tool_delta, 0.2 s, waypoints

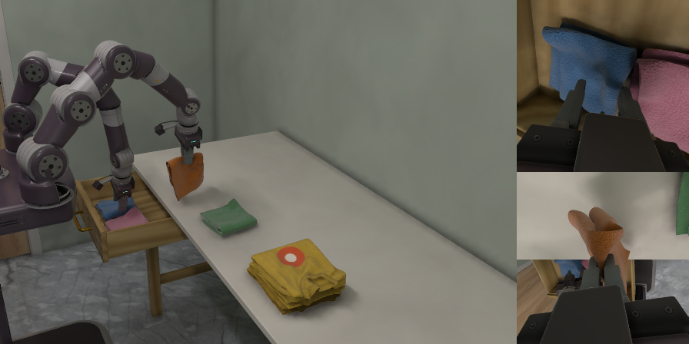R -214 711 1622, -8 96 28, 49 28 -83, 10. L -474 939 1726, -17 94 29, 46 34 -82, 48. Base. Camera 1648, 1 42 91, 100 -3 0

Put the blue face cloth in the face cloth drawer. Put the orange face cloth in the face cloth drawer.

R501500500500498500495 L500495464501500500500 B501500500
